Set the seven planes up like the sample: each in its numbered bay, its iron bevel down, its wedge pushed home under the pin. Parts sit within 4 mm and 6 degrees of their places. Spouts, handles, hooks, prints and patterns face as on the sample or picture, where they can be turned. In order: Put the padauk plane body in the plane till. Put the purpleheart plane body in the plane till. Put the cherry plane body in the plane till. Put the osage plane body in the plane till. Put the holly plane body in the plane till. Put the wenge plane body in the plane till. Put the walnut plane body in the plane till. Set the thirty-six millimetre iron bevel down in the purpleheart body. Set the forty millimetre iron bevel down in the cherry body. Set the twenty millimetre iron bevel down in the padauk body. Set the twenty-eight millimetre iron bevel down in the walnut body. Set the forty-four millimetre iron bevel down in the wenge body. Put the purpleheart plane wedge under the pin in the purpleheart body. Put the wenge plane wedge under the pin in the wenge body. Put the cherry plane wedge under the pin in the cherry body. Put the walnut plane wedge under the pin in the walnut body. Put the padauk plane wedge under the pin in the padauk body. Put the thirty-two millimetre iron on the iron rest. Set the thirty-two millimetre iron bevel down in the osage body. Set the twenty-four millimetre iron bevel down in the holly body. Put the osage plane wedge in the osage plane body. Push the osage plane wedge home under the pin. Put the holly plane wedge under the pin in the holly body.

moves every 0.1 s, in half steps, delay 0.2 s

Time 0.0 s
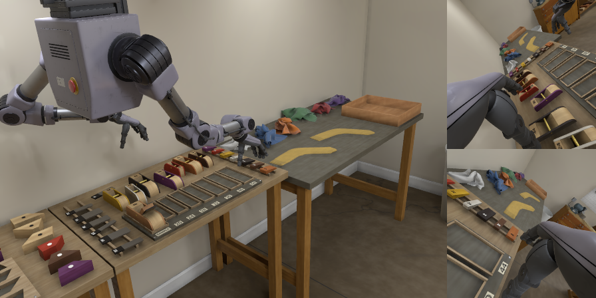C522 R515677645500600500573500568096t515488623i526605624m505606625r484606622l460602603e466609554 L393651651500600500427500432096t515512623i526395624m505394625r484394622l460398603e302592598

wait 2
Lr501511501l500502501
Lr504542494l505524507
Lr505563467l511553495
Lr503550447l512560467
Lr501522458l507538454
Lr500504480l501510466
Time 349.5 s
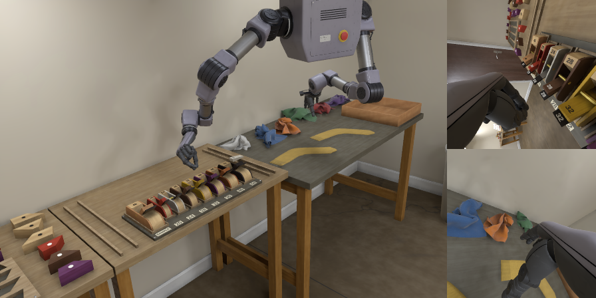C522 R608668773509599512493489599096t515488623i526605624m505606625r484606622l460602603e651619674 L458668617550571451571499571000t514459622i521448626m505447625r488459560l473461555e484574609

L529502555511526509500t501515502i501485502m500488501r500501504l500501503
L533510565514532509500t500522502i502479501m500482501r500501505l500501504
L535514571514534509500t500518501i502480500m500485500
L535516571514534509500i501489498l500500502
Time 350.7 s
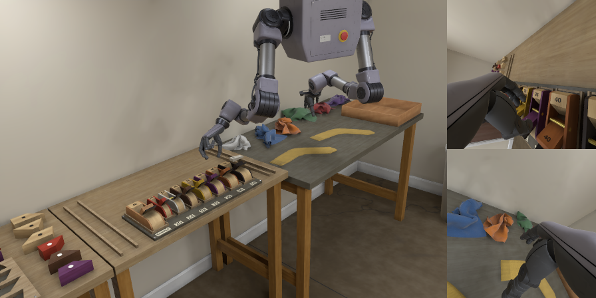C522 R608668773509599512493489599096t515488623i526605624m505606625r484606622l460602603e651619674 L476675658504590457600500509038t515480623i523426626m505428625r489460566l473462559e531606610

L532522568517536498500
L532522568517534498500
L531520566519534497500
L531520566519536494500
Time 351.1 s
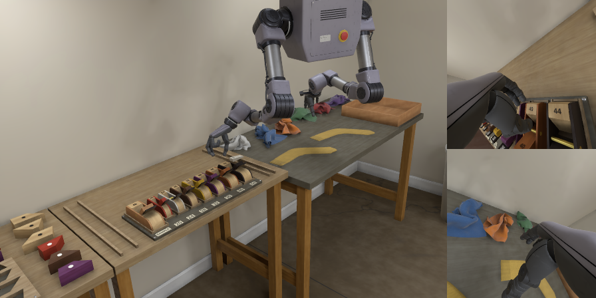C522 R608668773509599512493489599096t515488623i526605624m505606625r484606622l460602603e651619674 L483680673495595469598499483036t515479624i523428625m505428625r489460566l473462559e545610614

L530522568519536494500
L531522569517536492500
L530522568516536491500
L528522566517534489500
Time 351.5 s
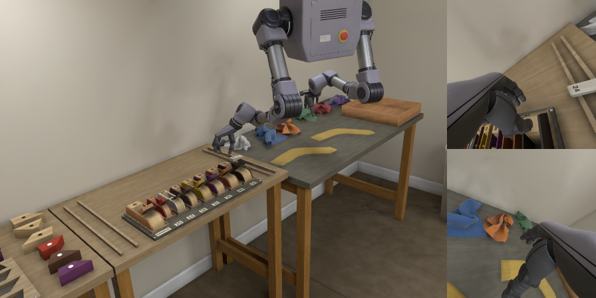C522 R608668773509599512493489599096t515488623i526605624m505606625r484606622l460602603e651619674 L490684691492598484589500454036t515479624i523428625m505428625r489460566l473462559e554612619

L528522566517534489500
L526520563515532489500
L520516552510528491500
L514510536507520493500
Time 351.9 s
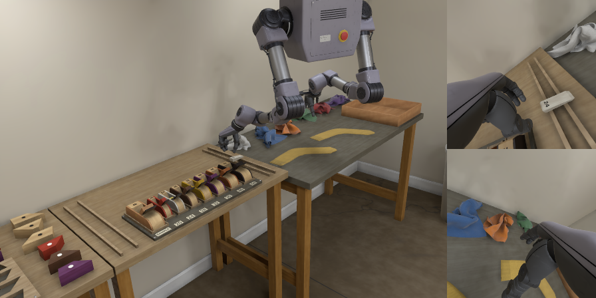C522 R608668773509599512493489599096t515488623i526605624m505606625r484606622l460602603e651619674 L496688704496600495576500436036t515479624i523428625m505428625r489460566l473462559e556614623

L509506519
hold
L501502499501500499500
L499500499
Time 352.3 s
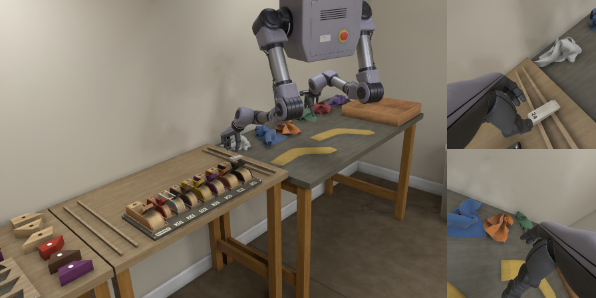C522 R608668773509599512493489599096t515488623i526605624m505606625r484606622l460602603e651619674 L498690711500600500568500427036t515479624i523428625m505428625r489460566l473462559e556616627

L499500499
L500504500
L501522499
L501540499
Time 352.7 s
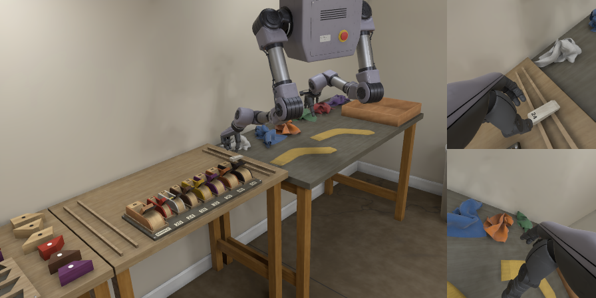C522 R608668773509599512493489599096t515488623i526605624m505606625r484606622l460602603e651619674 L498690710500600500568500427036t515479624i523428625m505428625r489460566l473462559e555616627

L500542500
L500538500
L500534500
L500528500
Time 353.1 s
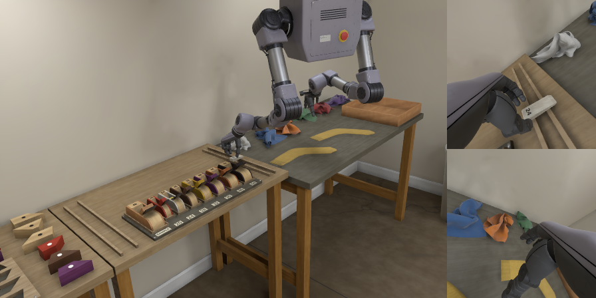C522 R608668773509599512493489599096t515488623i526605624m505606625r484606622l460602603e651619674 L498699710500600500568500427036t515479624i523428625m505428625r489460566l473462559e554618630

L500516500
hold
hold
L500500500499500499500t500498500i500501500m500502500
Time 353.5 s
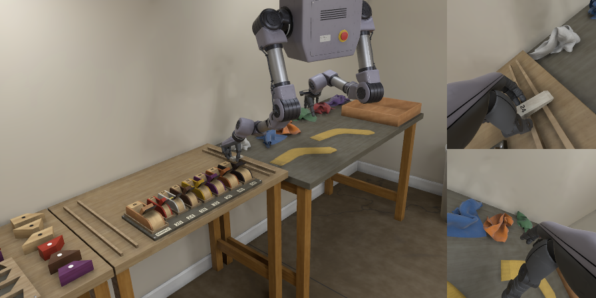C522 R608668773509599512493489599096t515488623i526605624m505606625r484606622l460602603e651619674 L499703710500600500568500427036t515479624i523428625m505428625r489460566l473462559e554619631

Lt500495500i500504500m500505500
hold
Lt500495500i500504500m500505500
Lt500496500i500504500m500505500
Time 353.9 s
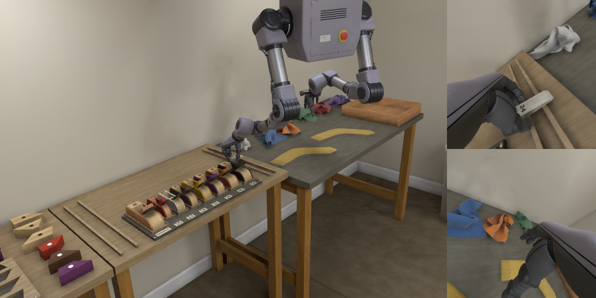C522 R608668773509599512493489599096t515488623i526605624m505606625r484606622l460602603e651619674 L499703710501600500568499427031t515476624i523430625m505431625r489460566l473462559e554619631

Lt500496500i500504500m500505500
Lt500496500i500504500m500505500
Lt500501500i500504500m500499500
Lt500498499i500501500m500501499
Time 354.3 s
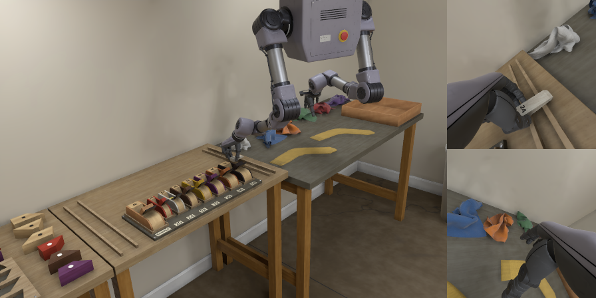C522 R608668773509599512493489599096t515488623i526605624m505606625r484606622l460602603e651619674 L499703710501600500568499427022t515472625i522434625m505436626r489460566l473462559e553619631

Lt502478493i499509497m500511495r500500499l500500499
Lt505459481i499518493m500520491r500500497l500500497
Lt507450470i498525489m500526486
Lr500500497
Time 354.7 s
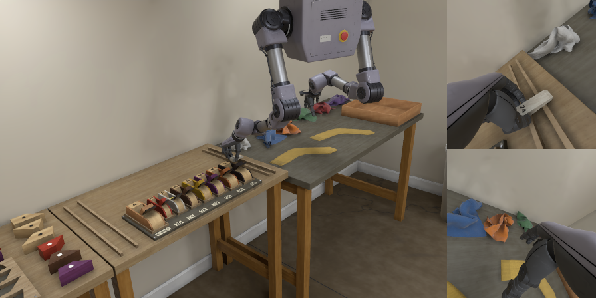C522 R608668773509599512493489599096t515488623i526605624m505606625r484606622l460602603e651619674 L499703710501600500568499427018t515470624i522436625m505437625r489460565l473462558e553619631

Li498526488r500500497l500500498
Lm500527485l500500498
Lr500500497l500500498
Ll500499498
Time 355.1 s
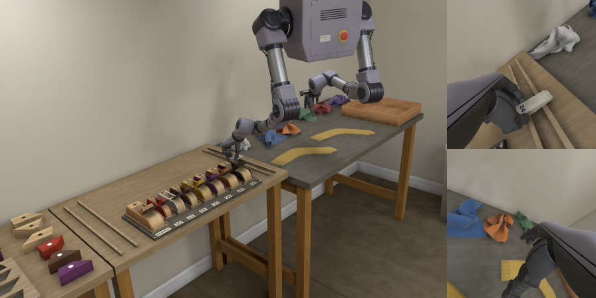C522 R608668773509599512493489599096t515488623i526605624m505606625r484606622l460602603e651619674 L499703710501600500568499427017t514468624i522436625m505437625r489460561l473462555e554619631

Lr500499497l500499498
hold
Lr500499498l500499498
L499500501
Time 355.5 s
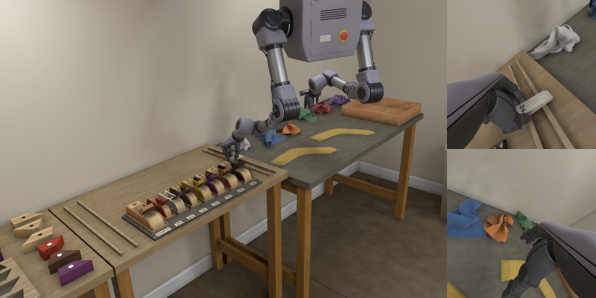C522 R608668773509599512493489599096t515488623i526605624m505606625r484606622l460602603e651619674 L499703710501600500568499427017t514468624i522436625m505437625r488459558l473461553e554619631

hold
Lt509453471r500499499l500499499
hold
hold
L499478499501498501500
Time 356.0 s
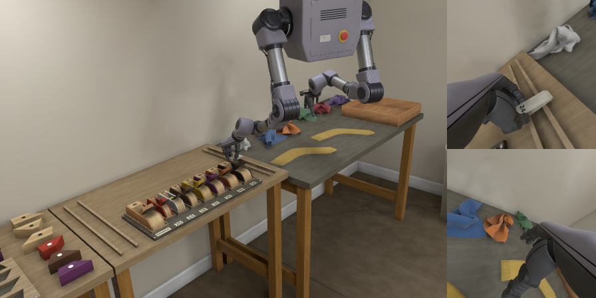C522 R608668773509599512493489599096t515488623i526605624m505606625r484606622l460602603e651619674 L498703710501600500568499427017t514468624i522436625m505437625r488458556l472460551e553619631

L498456491500494503500
L486448467494486508500
L472450439491476514500
L462456421491470517500
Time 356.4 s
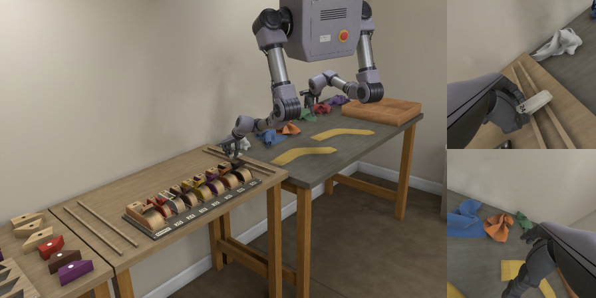C522 R608668773509599512493489599096t515488623i526605624m505606625r484606622l460602603e651619674 L498698710500600500570500428017t515469624i522436625m505437625r488458556l472460551e554618629

L460462415491468517500
L457466412489468518500
L456470410486468518500
L456474410487470515500
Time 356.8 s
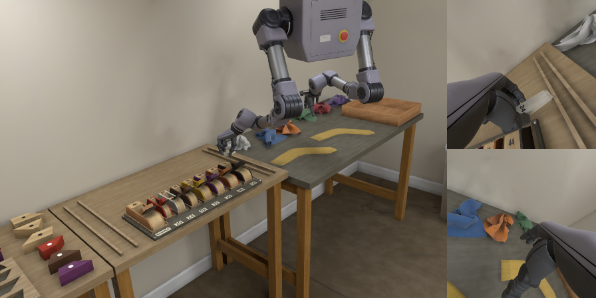C522 R608668773509599512493489599096t515488623i526605624m505606625r484606622l460602603e651619675 L489687691488599491584505447017t515469624i522436625m505437625r488458556l472460551e551610615

L454474409485468514500
L454478409482468513500
L454480412482468513500
L453480410481468512500
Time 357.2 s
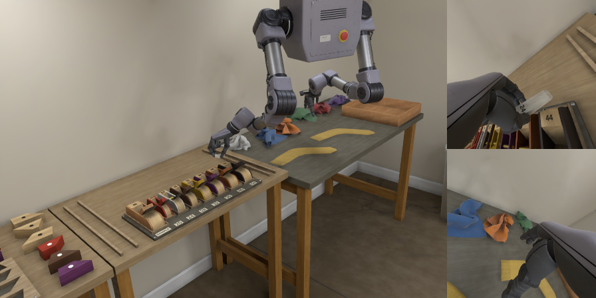C522 R608668773509599511493489599096t515488623i526605624m505606625r484606622l460602603e651619675 L479681671481596477594511467017t515469624i522436625m505437625r488458556l472460551e542603606

L453482407481468509500
L452484406481468509500
L452486406478468509500
L450488407477468507500
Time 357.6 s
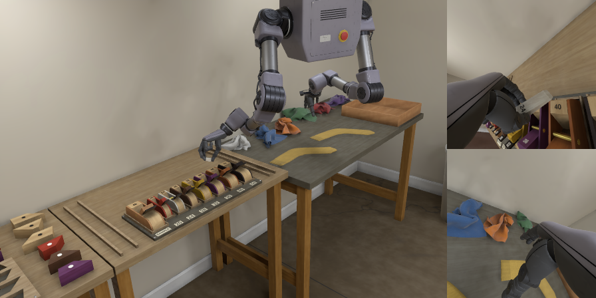C522 R608668773509599512493489599096t515488623i526605624m505606625r484606622l460602603e651619675 L469677651481590461598516488017t515469624i522436625m505437625r488458556l472460551e530596600

L450490407478468506500
L450492404479468503500
L449496403479468503500
L449500406479468503500
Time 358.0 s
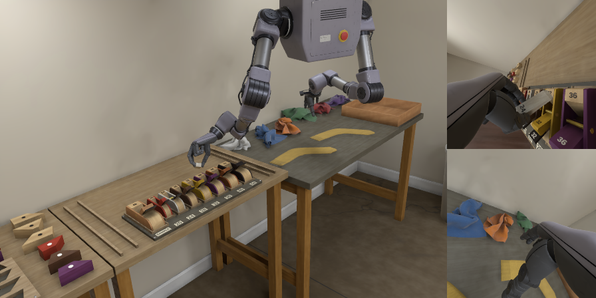C522 R608668773509599512493489599096t515488623i526605624m505606625r484606622l460602603e651619675 L459674633486583446598520506017t515469624i522436625m505437625r488458556l472460551e520592599

L450506407479468500500
L451514412480468499500
L454524417480470499500
L467532443485476498500
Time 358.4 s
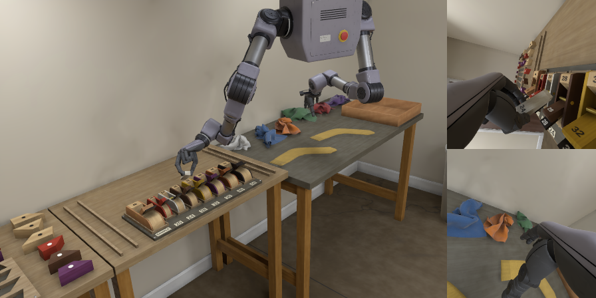C522 R608668773509599512493489599096t515488623i526605624m505606625r484606622l460602603e651619675 L449674611499574433593525526017t515469624i522436625m505437625r488458556l472460551e508588601

L484534471490484498500
L495524488
hold
hold
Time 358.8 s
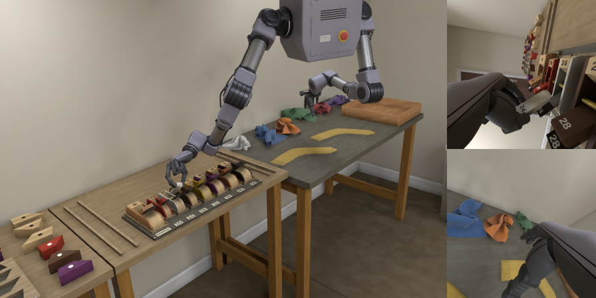C522 R608668774509599512493489599096t515488623i526605624m505606625r484606622l460602603e651619674 L442680598513565426588528539017t515469624i522436625m505437625r488458556l472460551e506597610

hold
L498510504499498499500
L498518507497498497500
L501514510
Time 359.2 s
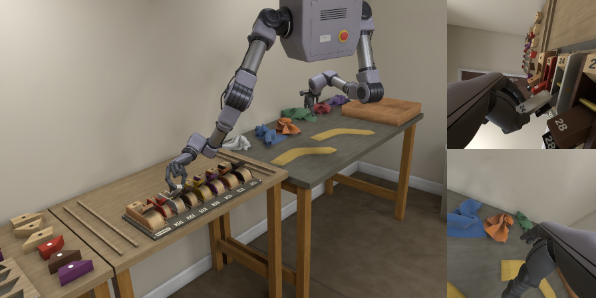C522 R608668773509599512493489599096t515488623i526605624m505606625r484606622l460602603e651619674 L442680598513565425588528539017t515469624i522436625m505437625r488458556l472460551e506597610

L504506507500498497500
L497506503507490490500
L489510502516480485500
L484510501519474482500
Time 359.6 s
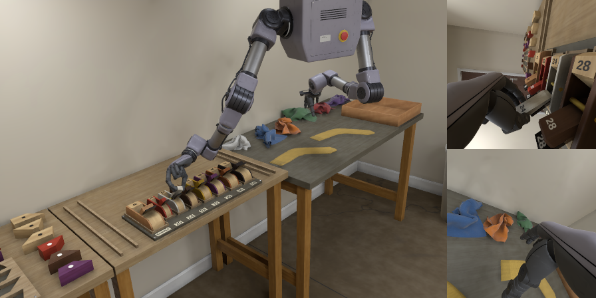C522 R608668773509599512493489599096t515488623i526605624m505606625r484606622l460602603e651619674 L442683600515564425588527540017t515468624i522436625m505437625r488458556l472460551e507601614

L487510498518472481500
L481520503518474481500t509453471i498527487
L474526510516478482500
L480524513510486491500
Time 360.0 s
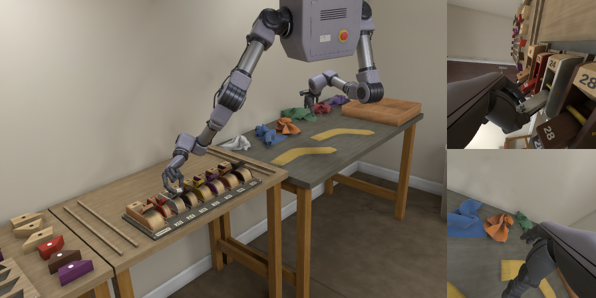C522 R608668773509599512493489599096t515488623i526605624m505606625r484606622l460602603e651619674 L440685600536570438581509558017t515468624i522436625m505437625r488458556l472460551e499598617

L487516509
L496510504
hold
hold
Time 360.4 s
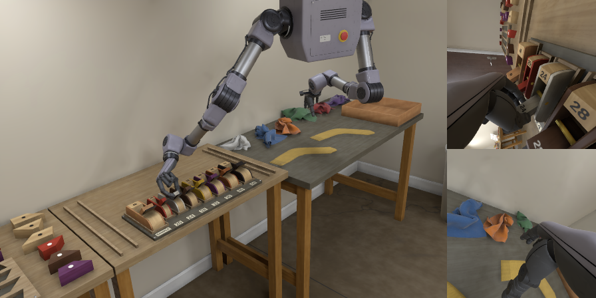C522 R608668773509599512493489599096t515488623i526605624m505606625r484606622l460602603e651619674 L437690602548571448574498567017t516469624i522437625m505437625r488458556l472460551e494603627

hold
Lt504473489i499514495m500514493
Lt501500500i500501500m500501500
Lt500501500i500499500m500499500
hold
Lt500499500i500499500m500499500
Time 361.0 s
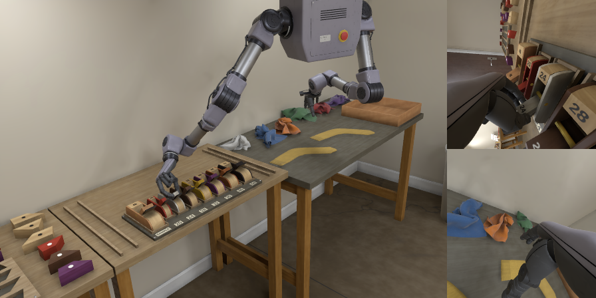C522 R608668773509599512493489599096t515488623i526605624m505606625r484606622l460602603e651619674 L436690602548571448574498567019t515471624i522436625m505437625r488458556l472460551e494603628

Lt501500500i500499500
Lt501504500i500496500m500496500
Lt500506500i501494500m500495500r500502505l500501504
Lt500504500r500501505l501503505
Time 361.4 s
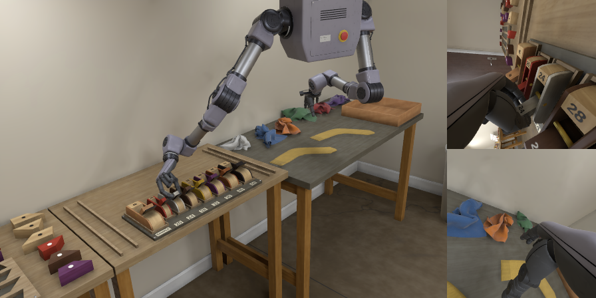C522 R608668773509599512493489599096t515488623i526605624m505606625r484606622l460602603e651619674 L436691603548571448574499567023t515472624i522434625m505435626r488458556l472460551e494603628

Lt499501500i500498500m500499500r500501505l501502506
Lt500499500i500501500r500501506l500501504
Li500503500l500500503
L506492495t500499500l500500502
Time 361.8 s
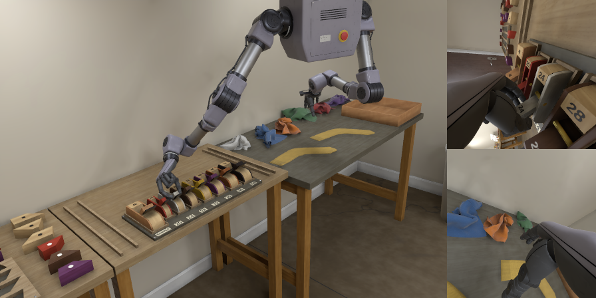C522 R608668773509599512493489599096t515488623i526605624m505606625r484606622l460602603e651619674 L437691603548571448574499567033t515477624i523428625m505430626r488459561l473462556e494603628

L513480485499498501500
L519472477499496501500r500500501
L519472480499496501500
L515480486
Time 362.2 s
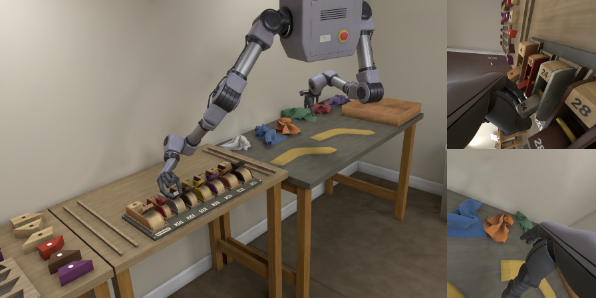C522 R608668773509599512493489599096t515488623i526605624m505606625r484606622l460602603e651619674 L438689601548571448574499567030t515476624i522431625m505431625r489460565l473462559e494601624

L507490493
hold
hold
L499500501500498500500t500497500i500503500m500504500
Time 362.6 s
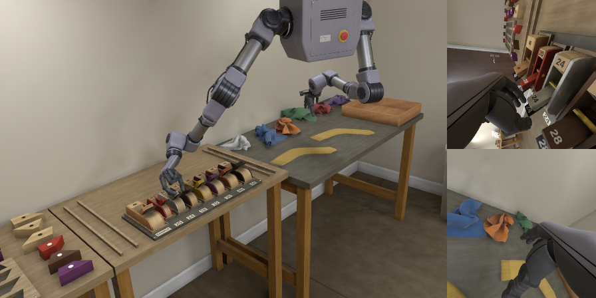C522 R608668773509599512493489599096t515488623i526605624m505606625r484606622l460602603e651619675 L441685598548571448573500568030t515476624i522431625m505431625r489460566l473462559e494595616

Lt500495500i500504500m500505500
Li500504500m500506500
Lt500496500i500504500m500506500
Lt500496500i500504500m500506500
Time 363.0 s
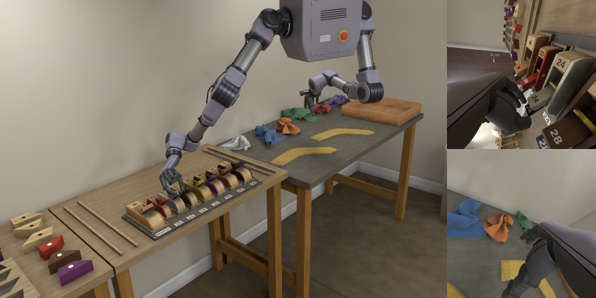C522 R608668773509599512493489599096t515488623i526605624m505606625r484606622l460602603e651619674 L441684598548571449572500569024t515473624i522434625m505434626r489460566l473462559e494595617

Lt500496500i500505500m500506500
Lt500496500i500505500m500506500
Lt500496500i500505500m500506500
Lt500496500i500505500m500506500
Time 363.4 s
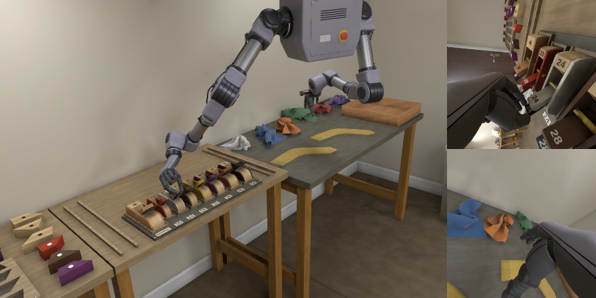C522 R608668773509599512493489599096t515488623i526605624m505606625r484606622l460602603e651619674 L441684598548571449572500569013t515468624i522439625m505441626r489460566l473462559e494595617

Lt500496500i500500499
Lt500495500i500499499
Lt500495500i500499500
Lt500495500i500498501
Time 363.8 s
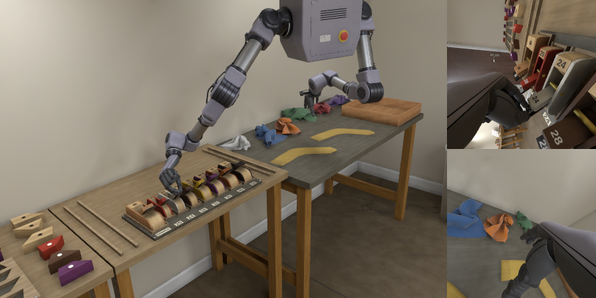C522 R608668773509599512493489599096t515488623i526605624m505606625r484606622l460602603e651619674 L441684598548571449572500569002t515463624i521443625m505449626r489460566l473462559e494595617

Lt500495498i500502499m500503498
Lt503476488i499512495m500514492r500500498l500500499
Lt502482492i499510497m500512495r500500497l500500497
Lt501487494m500507496r500500497
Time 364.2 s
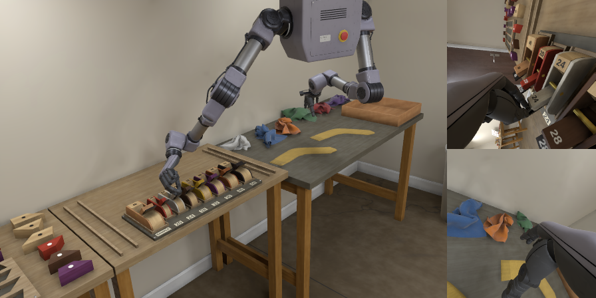C522 R608668773509599512493489599096t515488623i526605624m505606625r484606622l460602603e651619674 L441684598548571449572500569000t515458624i521441625m505449625r489460566l473462559e494595617

L499504501t501487495r500500497
L494508505t501486494i499508497m500505496r500499498l500499499
L491512508t501485493r500499498l500499499
L490514509t502484492i499509496m500506496
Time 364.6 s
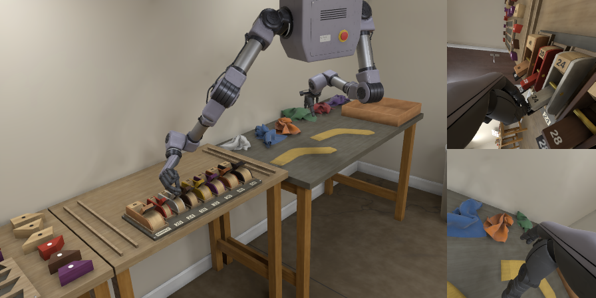C522 R608668773509599512493489599096t515488623i526605624m505606625r484606622l460602603e651619674 L441685598548571449572500569000t516453622i521444625m505454623r489460563l473462556e494595617

L490516512t501487494i499507497m500505497r500499497l500500498
L489520518t500496498i500502499m500501500l500500498
L489522521t499503500i500497501m500497501r500499497l500499498
Lt502484492i500505498m500506496l500499498
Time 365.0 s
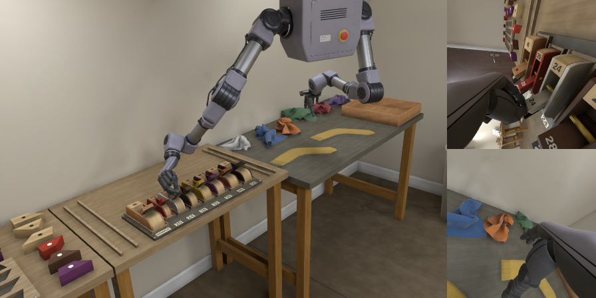C522 R608668773509599511493489599096t515488623i526605624m505606625r484606622l460602603e651619674 L439686598549570448572501570000t516454622i521446624m505454623r488459559l473461554e494600623

Lt503478489i499508497m500509494r500500501l500500499
L495520524t503477488i499508496
L495520524t503475488i499509496m500508495l500500501
Li499510496m500508495
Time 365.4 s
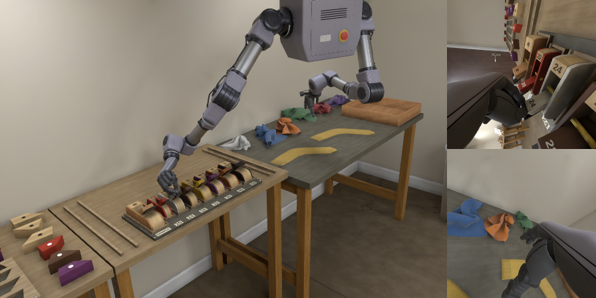C522 R608668773509599511493489599096t515488623i526605624m505606625r484606622l460602603e651619674 L439687598549569447572502570000t515455622i521448623m505455622r488458558l472461552e494600624

L493522525t504474487m500509495
L492524527t504473486i499511495m500509494
L492524529t504472485m500510494
Lt505471484i499512494m500510493
Lt505471483r500500499
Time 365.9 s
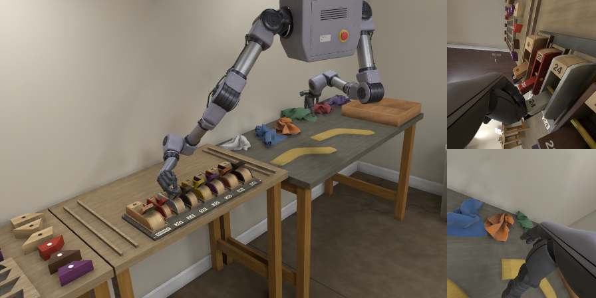C522 R608668773509599511493489599096t515488623i526605624m505606625r484606622l460602603e651619674 L439687598550569447571503570000t515454622i521448624m505456622r488458559l472461553e494601624

Lt505470482m500511492
Lt505469481i499513493l500500499
L490526528t505468481i499514493m500512492
L490526531t506468480
L490528531t506467479i499515493m500512491
Lt506466478i499515492m500513491r500500499
L500502508500500500500t506465477i499516492
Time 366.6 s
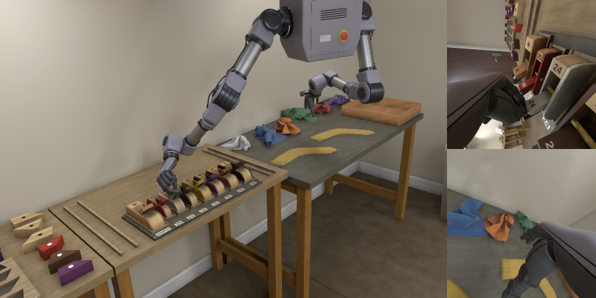C522 R608668772509599511493489599096t515488623i526605624m505606625r484606622l460602603e651619674 L439687598550568447571503570000t515454622i521448623m505456622r488458558l472461553e494601625

hold
Lt506465476i499518491m500514490
L495504510t507465475l500500499
Lt507464475i498519490m500515489
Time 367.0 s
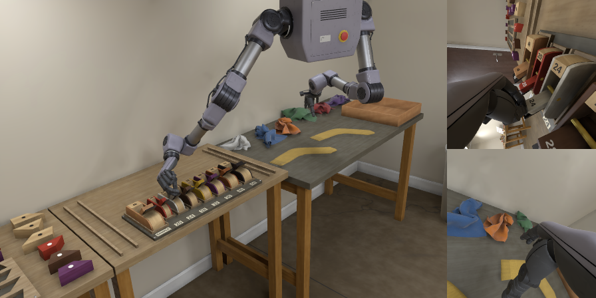C522 R608668773509599512493489599096t515488623i526605624m505606625r484606622l460602603e651619674 L439686598550568446571504570000t515452622i521446624m505456622r488458557l472461552e494601624

Lt507464474i498520489r500499499
L498502507t505470480i499516492m500512492r500499498l500499498
L501498504t504477486i499512495m500508495r500499498
L503494500t502484491i499508497m500505497r500499498l500499498
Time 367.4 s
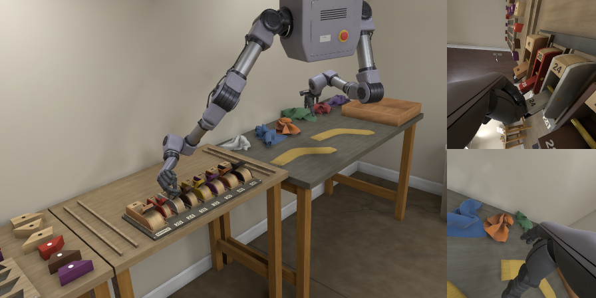C522 R608668773509599512493489599096t515488623i526605624m505606625r484606622l460602603e651619674 L439686598550568446571503570000t515451621i521446624m505456622r488458557l472461551e494601624

L504492496t501493496i500504499m500501500r500499498l500499498
Lt499501499i500499500m500497502r500499498
Lt499506501i500497501m500495503r500499499l500499500
L500500500i500497501r500501502l500501503
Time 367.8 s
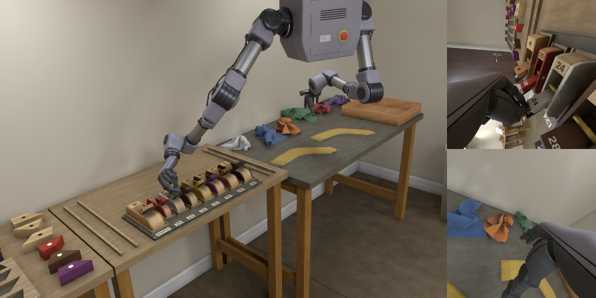C522 R608668773509599512493489599096t515488623i526605624m505606625r484606622l460602603e651619674 L440685598550568446571503570000t516453621i521444625m505455623r488456554l472459548e494598621

R500502500 Lr500502504l500502504
Lr500502505l500502504
Li500501500l500501503
Lt498506501i500500499m500495502r500500503
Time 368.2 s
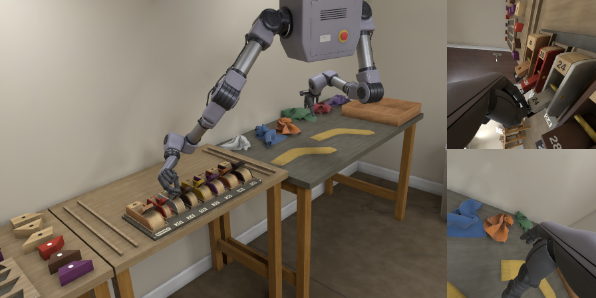C522 R608668773509599512493489599096t515488623i526605624m505606625r484606622l460602603e651619674 L440685598550568447571503570000t517455621i521441626m505454624r488458557l472460552e494598621

Lt498514502i500495500m500486503r500501504l500501503
Lt498522502i501488500m500479503r500501505l500501504
Lt499519501i501488500m500480501r500501505l500501505
hold
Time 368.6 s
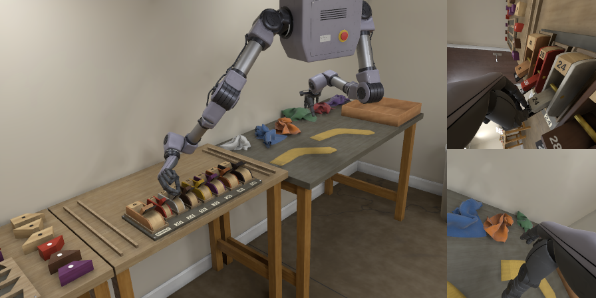C522 R608668773509599512493489599096t515488623i526605624m505606625r484606622l460602603e651619674 L440685598550568446571503570008t515464623i522439625m505444626r489459561l473462555e494598621

Lt500504500m500495499r500500502
hold
hold
Lt500499501
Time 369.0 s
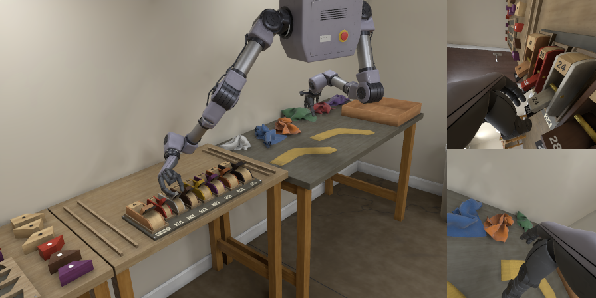C522 R608668773509599512493489599096t515488623i526605624m505606625r484606622l460602603e651619674 L440685598550568447571503570035t514478624i523429625m505429626r489460566l473462559e494598621

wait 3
L494512508503500500500
L486522518506502500500
L485524522506502500500
L486522518506502500500
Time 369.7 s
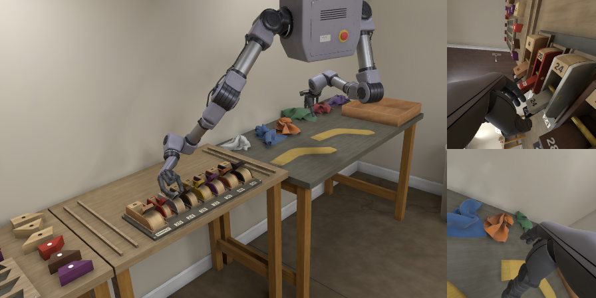C522 R608668773509599512493489599096t515488623i526605624m505606625r484606622l460602603e651619674 L438687600550569448572501570034t515478624i523429625m505429626r489460566l473462559e494601624

L493514510
hold
hold
Lt500499500i500501500m500503500
